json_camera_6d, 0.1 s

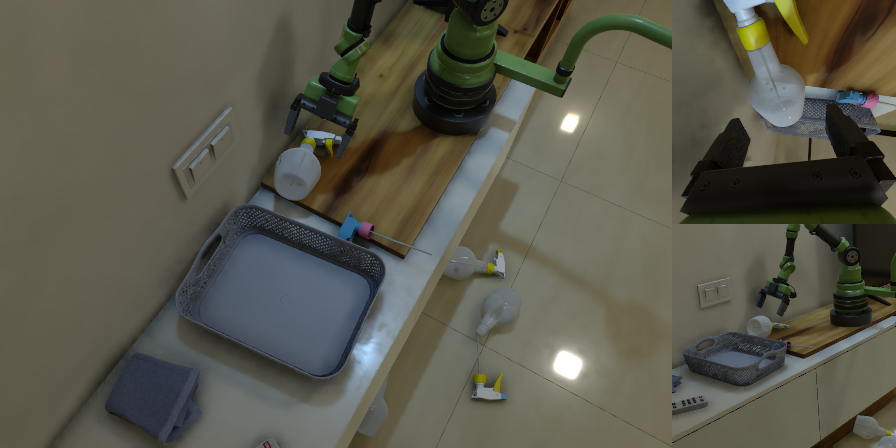R -38 -162 1005, -37 79 49, 91 41 2, 94. Camera 1335, 0 -51 -86
{"arm": {"position": [-0.038, -0.162, 1.005], "rotation": [0.184, -0.458, 0.870, 0.911, 0.411, 0.024], "gripper": 0.094}}

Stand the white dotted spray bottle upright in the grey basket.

{"arm": {"position": [-0.050, -0.159, 1.016], "rotation": [0.258, -0.335, 0.906, 0.866, 0.497, -0.062], "gripper": 0.094}}
